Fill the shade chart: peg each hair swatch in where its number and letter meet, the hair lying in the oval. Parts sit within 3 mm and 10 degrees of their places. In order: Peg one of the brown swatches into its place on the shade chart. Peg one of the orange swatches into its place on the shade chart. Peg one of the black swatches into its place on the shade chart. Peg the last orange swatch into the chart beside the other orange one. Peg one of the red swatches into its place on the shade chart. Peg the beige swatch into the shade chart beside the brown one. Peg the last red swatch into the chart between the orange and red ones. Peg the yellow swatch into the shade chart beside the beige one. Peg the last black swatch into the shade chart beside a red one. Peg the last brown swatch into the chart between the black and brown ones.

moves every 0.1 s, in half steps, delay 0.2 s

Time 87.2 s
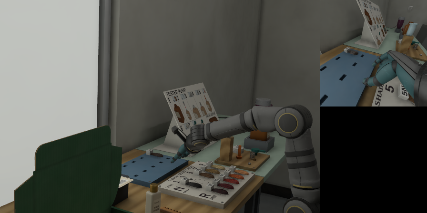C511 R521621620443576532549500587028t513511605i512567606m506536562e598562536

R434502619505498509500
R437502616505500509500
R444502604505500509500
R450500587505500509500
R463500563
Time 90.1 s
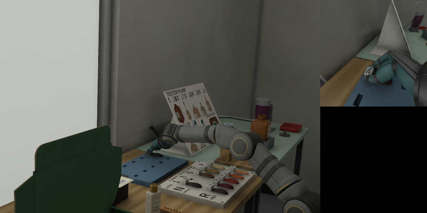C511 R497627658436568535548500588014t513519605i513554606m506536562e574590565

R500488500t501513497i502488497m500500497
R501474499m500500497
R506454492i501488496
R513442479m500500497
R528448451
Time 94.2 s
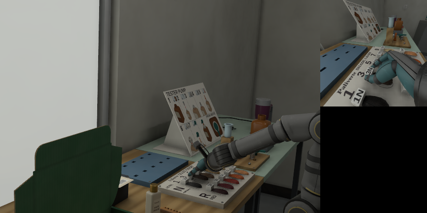C511 R536625594436568536548500588013t513520605i513553605m506537553e615560517

R500510503
hold
Rt500512497
hold
hold
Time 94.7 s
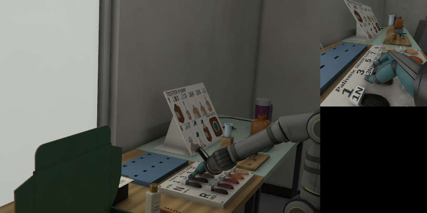C511 R536627594436568535548500588013t513520605i513553605m506537553e614560518

Rt500506499i501494499
R499498501t500501500i500501500
Rt500499500
R499496501t500498500i500501500
R499486501t500498500i500502500
R500470500t500497500i500503500
R504440496t500493500i500510500m500499503
R510412487t500488500i500514500m500499506
R517390475t500490500i500513500m500499507
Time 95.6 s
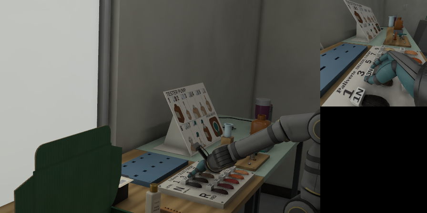C511 R536625594436568536548500588018t513517605i513557606m506537553e615560517

R522382465t500495500
R525390462m499500504
R522406465
R517430475
R512454483
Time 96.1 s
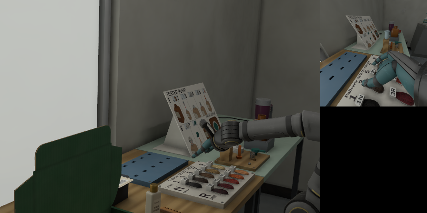C511 R539603588436568536548500588035t513506605i513572606m506536561e626563510

R506476492
hold
hold
hold
hold
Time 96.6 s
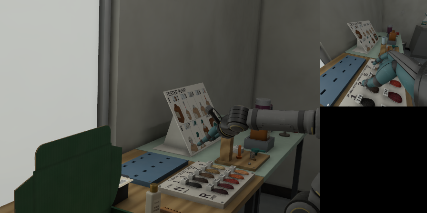C511 R542593584436568535548500588035t513506605i513572606m505536562e631565509

hold
hold
hold
hold
hold
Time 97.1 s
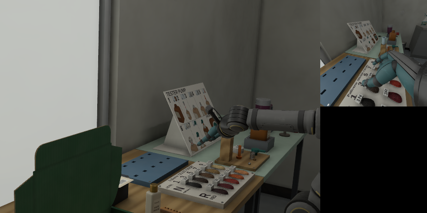C511 R542593584436568536548500588035t513506605i513572606m505536562e631565509

hold
hold
hold
hold
hold
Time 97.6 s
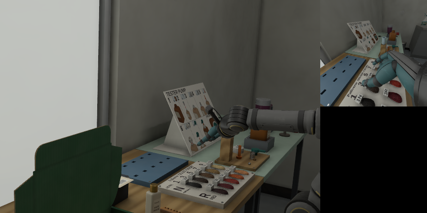C511 R542593584436568536548500588035t513506605i513572606m505536562e631565509

done
